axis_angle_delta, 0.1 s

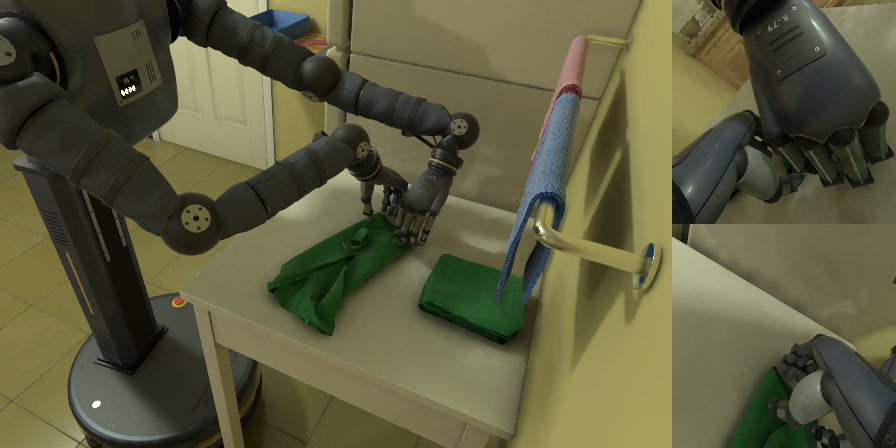R 553 149 830, 7 -6 -100, 47 88 -2, 35, tips 15 22 124, 21 72 125, 4 72 125, -12 72 122, -28 74 109. L 630 110 828, -1 -1 -100, 35 94 -1, 34, tips 15 -22 124, 21 -72 126, 4 -72 125, -12 -72 122, -28 -74 110. Base. Camera 698 -656 1422, -23 76 -61, 95 31 4

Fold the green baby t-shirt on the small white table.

right position: -0.2 -0.1 -0.8; rotation: -0.36 0.93 0.08 0.5; gripper: 3.5; thumb: 0.0 0.0 0.0; index: 0.0 0.0 0.0; middle: 0.0 0.0 0.0; ring: 0.0 0.0 0.0; little: 0.0 0.0 0.0
left position: 0.0 -0.1 -0.8; rotation: -0.99 -0.16 0.02 0.5; gripper: 3.5; thumb: 0.0 0.1 0.0; index: 0.0 0.0 0.0; middle: 0.0 0.0 0.0; ring: 0.0 0.0 0.0; little: 0.0 0.0 0.0
base: 0.0 0.0 0.0
